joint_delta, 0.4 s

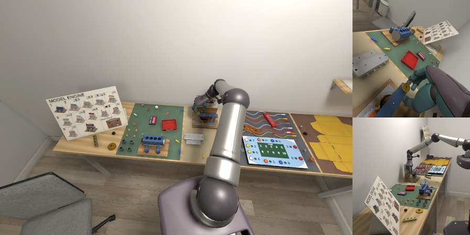R joints 35 78 16 42 18 77 -120, 625 -195 117, 0 1 -100, 10 100 1, 24, tips 18 27 124, 25 69 126, 6 63 124, -9 40 58, -22 40 53. Torso joints 859. Base. Camera 16 134 879, 61 -16 -78, -25 -97 0

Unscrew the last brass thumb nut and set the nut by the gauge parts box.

R527435490640516436460495t499500500i498489497m500500500r500500500l500500500 B500500500
